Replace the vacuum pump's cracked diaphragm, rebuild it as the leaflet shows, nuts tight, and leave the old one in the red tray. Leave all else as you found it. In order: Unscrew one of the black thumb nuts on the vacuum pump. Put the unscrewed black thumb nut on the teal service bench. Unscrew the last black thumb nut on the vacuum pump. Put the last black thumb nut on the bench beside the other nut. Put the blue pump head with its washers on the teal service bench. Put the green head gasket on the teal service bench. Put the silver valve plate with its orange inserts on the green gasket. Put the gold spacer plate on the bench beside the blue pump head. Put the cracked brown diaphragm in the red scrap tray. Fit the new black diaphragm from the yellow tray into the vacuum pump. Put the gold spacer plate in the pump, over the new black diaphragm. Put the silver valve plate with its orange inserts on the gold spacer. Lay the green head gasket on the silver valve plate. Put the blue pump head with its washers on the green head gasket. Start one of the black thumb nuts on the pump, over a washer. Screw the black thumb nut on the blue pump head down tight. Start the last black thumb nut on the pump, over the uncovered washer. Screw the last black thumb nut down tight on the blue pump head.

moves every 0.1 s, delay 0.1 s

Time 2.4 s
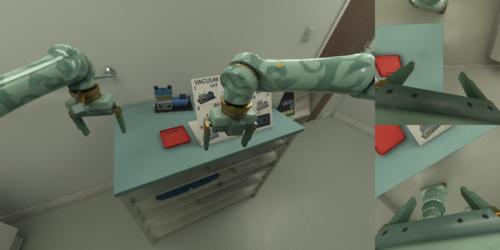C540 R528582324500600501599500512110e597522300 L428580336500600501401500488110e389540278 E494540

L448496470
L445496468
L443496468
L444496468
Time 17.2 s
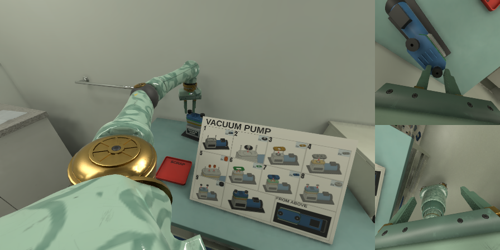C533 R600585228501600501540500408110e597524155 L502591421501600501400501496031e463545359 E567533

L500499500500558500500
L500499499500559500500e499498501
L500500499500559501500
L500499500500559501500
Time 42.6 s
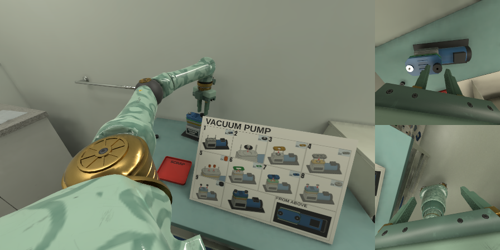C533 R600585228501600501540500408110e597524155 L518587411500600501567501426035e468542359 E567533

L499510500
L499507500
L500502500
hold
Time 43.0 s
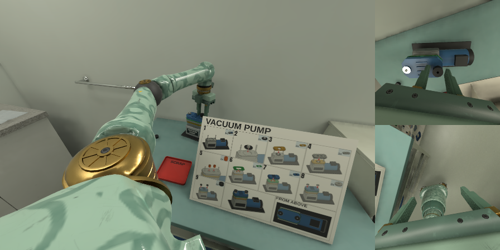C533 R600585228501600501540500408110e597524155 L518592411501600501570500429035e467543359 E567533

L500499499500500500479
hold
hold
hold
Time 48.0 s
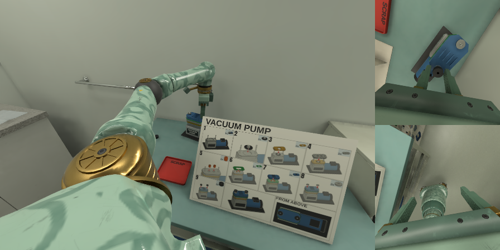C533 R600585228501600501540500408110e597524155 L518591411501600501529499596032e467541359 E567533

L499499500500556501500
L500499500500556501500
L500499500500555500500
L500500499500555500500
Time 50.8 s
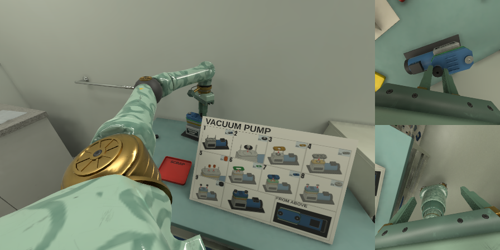C533 R600585228501600501540500408110e597524155 L518591411501600501443500582024e467540359 E567533

L499499499500445500500
L499499498500444500500
L499499498500444500500
L499499498500444500500
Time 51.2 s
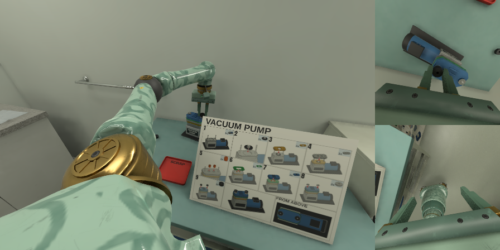C533 R600585228501600501540500408110e597524155 L518591411501600501400500501024e467539359 E567533

L499499498501444499500
L499499498501444499500
L499499498500444499500
L499499498500448499500
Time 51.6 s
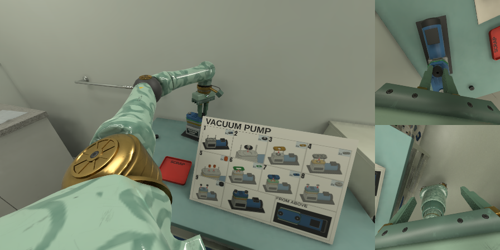C533 R600585228501600501540500408110e597524155 L518591411500600502433501426024e467539359 E567533

L499499498500467499500e499496501
hold
L500499499500498500500
L500499499500500500500
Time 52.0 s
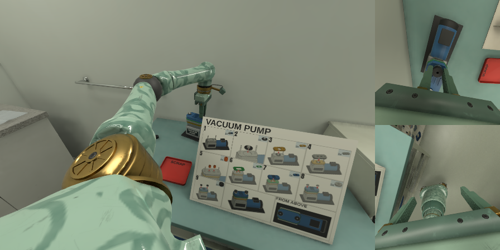C533 R601585228501600501540500408110e597524155 L518591411501600501457502410024e467539359 E567533

hold
L499499499500500500500
L499499499500494500500
L499499499500489500500
L500499499500491500500
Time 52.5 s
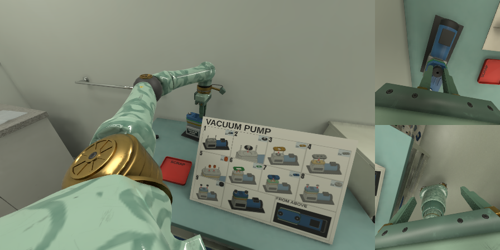C533 R600585228501600501540500408110e597524155 L518591411501600501463501407024e467539359 E567533

hold
hold
L500499499500524500514
L499499499500547500508
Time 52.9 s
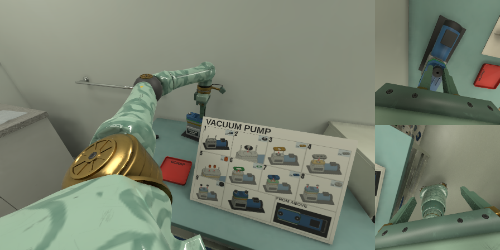C533 R600585228501600501540500408110e597524155 L519591411500600501468501405024e467539359 E567533

L499499499500555500500
L499500500500556501500
L499500500500556501500
L500499499500556500500
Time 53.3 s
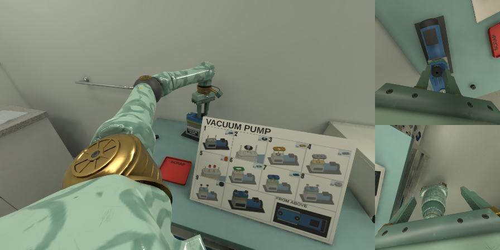C533 R601585228501600501540500408110e597524155 L518591411501600502411501454032e467540359 E567533

L500499499500556500500
L499500500500556501500e501498501
L500500500500556501500
L500499500500556501500
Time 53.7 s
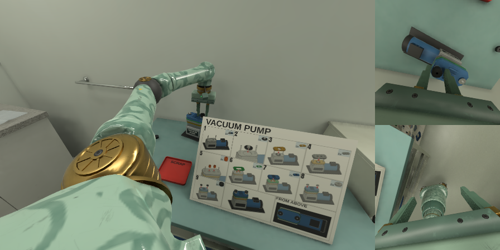C533 R600585228501600501540500408110e597524155 L518591411501600501407500537032e467540359 E567533

L499500500500556501500
L499499500500556500500
L500499499500556500500
L500500499500556501500
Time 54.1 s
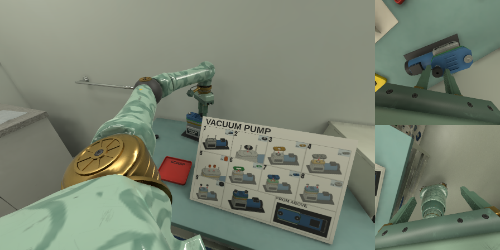C533 R600585228501600501540500408110e597524155 L518591411501600501466499594032e467541359 E567533

L500500500500556501500
L500499500500555500500
L500499500500555500500e499498500
L499499500500556501500
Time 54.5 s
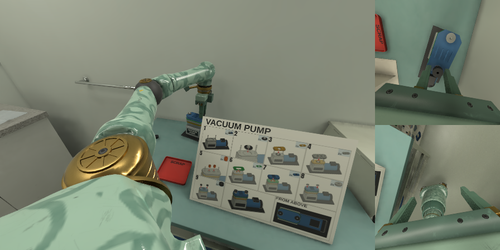C533 R600585228501600501540500408110e597524155 L518591411501600501548499588032e467542359 E567533

L500499500500556500500
L500500499500556500500
L499500499500556500500
L499499500500556500500
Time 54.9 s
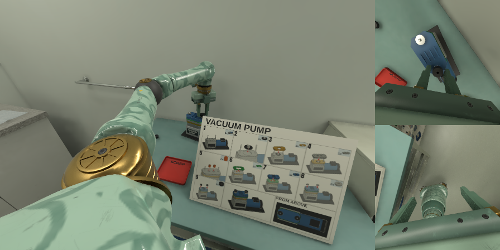C533 R600585228501600501540500408110e597524155 L518591411501600501598499521032e467542359 E567533

L499499500500556501500
L500500500500553501500
L500500500500539500500
L499499500500523500487
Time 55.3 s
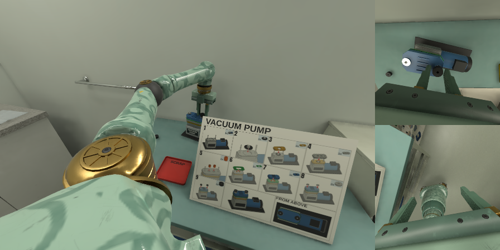C533 R600585228501600501540500408110e597524155 L518591411500600501581500442032e467543359 E567533

L499499499500510500500
L500500499500500499500
L500500500500478499500
L500500500500455500500e500495500
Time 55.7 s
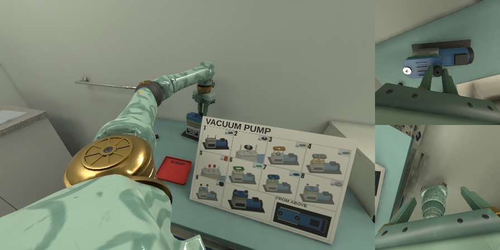C533 R600585228501600501540500408110e597524155 L518591411501600501568500427022e467544359 E567533

L500500500500445500495
L499499500500444500500
L499499500500445500500
L499499500500444500500
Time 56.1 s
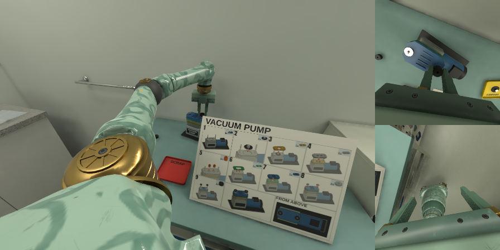C533 R600584228501600501540500408110e597524155 L518591411501600501600499493022e467542359 E567533

L499499500501444499500
L499499500501444499500
L499499500500444499500
L499499500500443499500
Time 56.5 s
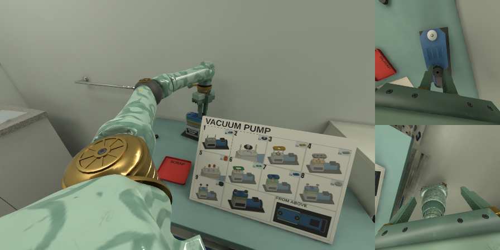C533 R600584228501600501540500408110e597524155 L518591411501600501572499570022e467542359 E567533

L498499500500444499500e498495500
L498499499500444499500
L498499499500443500500
L498499499500444500500
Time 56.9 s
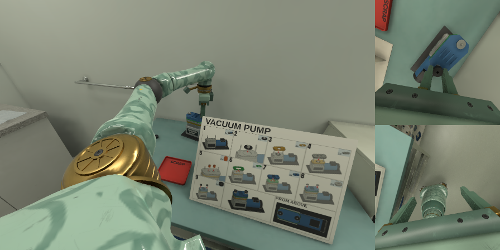C533 R600585228501600501540500408110e597524155 L519591411501600501494499600022e467541359 E567533

L498499499500445500500
L498499499500445500500
L498499498500443500500
L498499498500444500500
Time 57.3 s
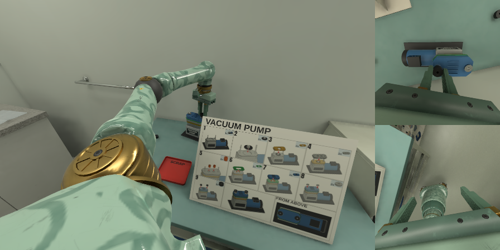C533 R600585228501600501540500408110e597524155 L518591411501600501421500561022e467540359 E567533

L499499498500444500500
L499499498500444500500e499496500
L499499498501444500500
L499499498501444500500
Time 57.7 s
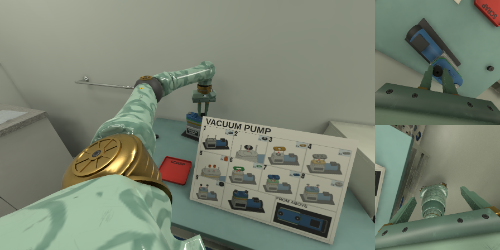C533 R600585228501600501540500408110e597524155 L518591411501600501402501480022e467539359 E567533

L499499498500444499500
L499499498500447499500
L500499498500461499500
L500499498500477499500
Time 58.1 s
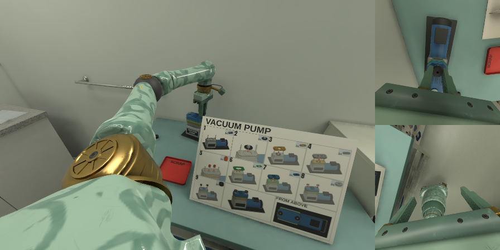C533 R600585228501600501540500408110e597524155 L518591411500600501449501414022e467539359 E567533

L500499498500490499500
hold
hold
L499499499500500500500
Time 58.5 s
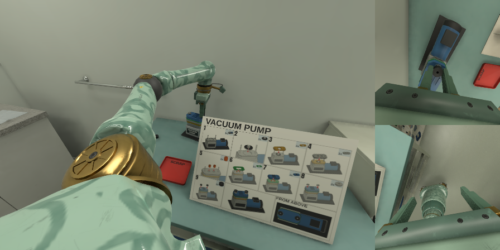C533 R600585228501600501540500408110e597524155 L518591411500600501468501405022e467539359 E567533

hold
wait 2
L500499499500524500514
L500499499500547500510
L500499499500555500500
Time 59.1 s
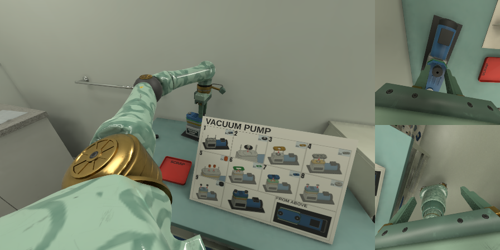C533 R600585228501600501540500408110e597524155 L518591411500600501447501415036e467539359 E567533

L500500499500555500500
L499500500500554500500
L499499500500554501500
L500499500500555501500
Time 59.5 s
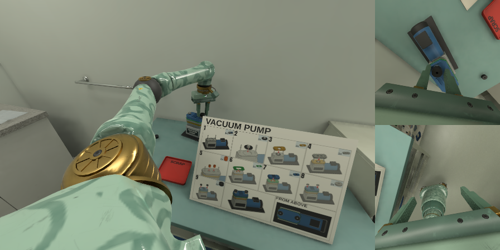C533 R600585228501600501540500408110e597524155 L518591411501600501402501482032e467540359 E567533

L500500499500555500500
L500500499499555500500e500499500
L499499500500555501500
L500499500500555501500
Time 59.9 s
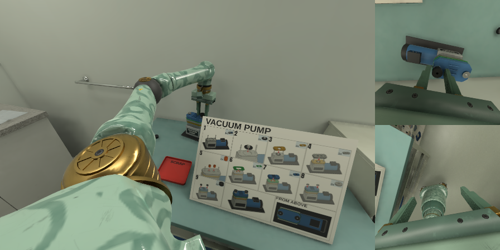C533 R600585228501600501540500408110e597524155 L518591411501600501421500561032e467541359 E567533

L500500499500555501500
L500499500500554500500
L499499500500555500500
L499500500500555500500
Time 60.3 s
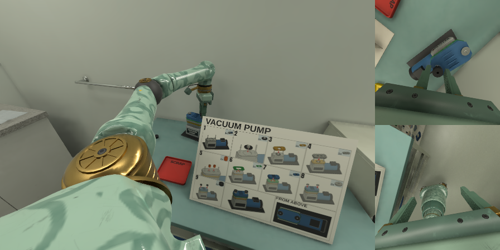C533 R600585228501600501540500408110e597524155 L518590411501600501491499600032e467542359 E567533

L500500500500555500500
L500499500500554501500e501498500
L500499499500555501500
L500499499500555500500
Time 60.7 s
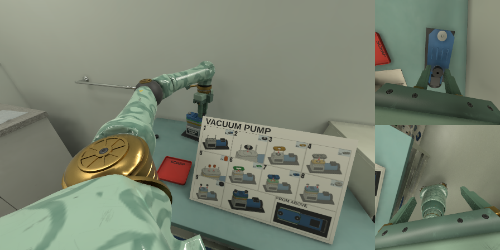C533 R600585228501600501540500408110e597524155 L518591411500600501568499573032e467542359 E567533

L499500500500554500500
L499500500500555500500
L500499500500552500500
L500499500500538500500
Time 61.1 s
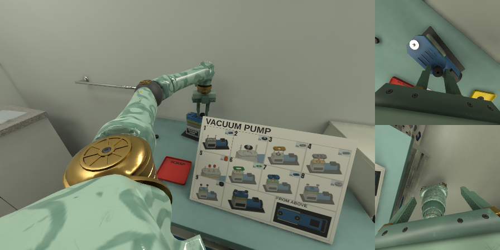C533 R600585228501600501540500408110e597524155 L518591411501600501599500490032e467543359 E567533

L500499499500522500487
L499500499500511500500
L499500500500501500500
L499500500500477500495
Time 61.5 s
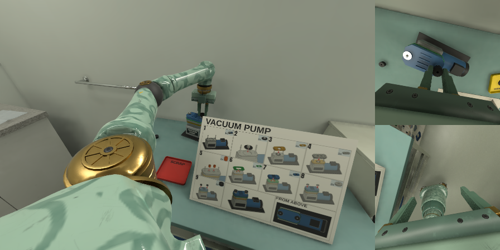C533 R600585228501600501540500408110e597524155 L518591411500600501595500469022e467544359 E567533

L499499500501455499500
L499499500501445499500
L499499500500443499500e498494500
L499499500500443499500
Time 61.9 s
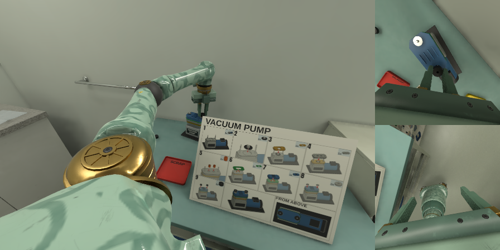C533 R600585228501600501540500408110e597524155 L518591411501600501594499535022e467543359 E567533

L499499500500444500500
L499499500500444500500
L498499500500443500500
L498499499500444500500
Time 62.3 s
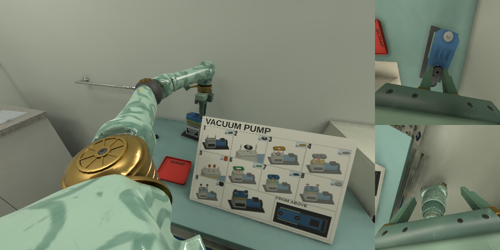C533 R600585228501600501540500408110e597524155 L519590411501600501535499594022e467542359 E567533

L498499499500444500500
L498499499500443500500
L498499499500443500500
L498499499500443499500
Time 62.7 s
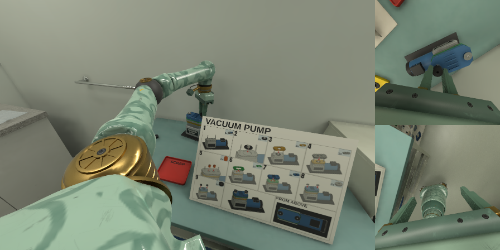C533 R600585228501600501540500408110e597524155 L518590411500600501443500582022e467541359 E567533

L498499498501443499500
L498499498500443500500e498495500
L498499498499444500500
L499499498500443499500
